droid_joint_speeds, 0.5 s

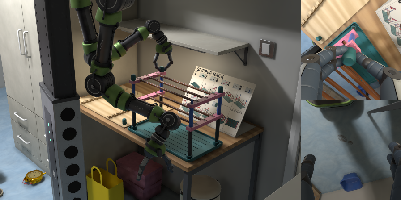R joints 53 -20 97 -31 -102 -52, 151 -408 79, 0 0 -100, 100 0 0, 126, tips 0 -75 146, 12 74 147, -12 74 147. L joints -3 3 116 17 -86 157, 497 168 312, -7 1 -100, 86 -50 -7, 11, tips 0 14 143, 12 -14 145, -12 -14 145. Torso joints 839. Base. Camera -502 -1652 1007, 42 82 -39, 89 -45 0

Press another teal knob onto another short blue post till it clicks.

[0.00, 0.00, 0.00, 0.00, 0.00, 0.00, 0.00, 0.000, 0.000, 0.000, 0.000, 0.000, 0.000, 0.000, 0.000, 0.000, 0.00, 0.01, 0.02, 0.00, -0.03, 0.01, 1.00, 0.000, -0.003, -0.003, 0.000, 0.000, 0.000, 0.000, -0.005, 0.003, -0.001, 0.000, 0.000, 0.000]
